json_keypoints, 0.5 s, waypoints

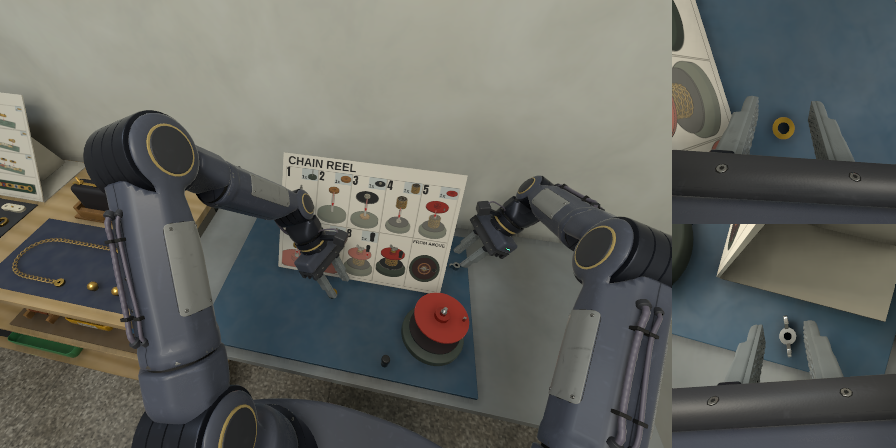R 597 -147 68, -21 45 -87, 91 42 0, 34. L 426 133 69, -15 -48 -86, -96 29 1, 44. Base. Camera 49 23 728, 63 19 -75, 29 -96 0
{"right": {"points": [622.6, -201.4, 172.2, 573.1, -158.5, 68.1, 621.8, -136.0, 68.1]}, "left": {"points": [443.9, 191.1, 172.2, 395.5, 142.5, 68.7, 456.5, 124.2, 68.4]}, "base": [0.0, 0.0, 0.000]}

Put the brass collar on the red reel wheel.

{"right": {"points": [622.6, -201.2, 171.9, 573.1, -158.4, 67.8, 621.8, -135.8, 67.8]}, "left": {"points": [442.1, 205.9, 160.4, 395.7, 156.0, 56.6, 457.2, 139.2, 56.7]}}
